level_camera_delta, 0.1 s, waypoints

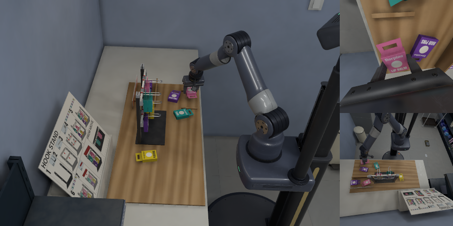R 152 1214 1619, -10 95 31, -97 -3 -22, 55. Base. Camera 1277, 2 65 76, 100 -3 0

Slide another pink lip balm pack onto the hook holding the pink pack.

R481434444458542533498 B500499500
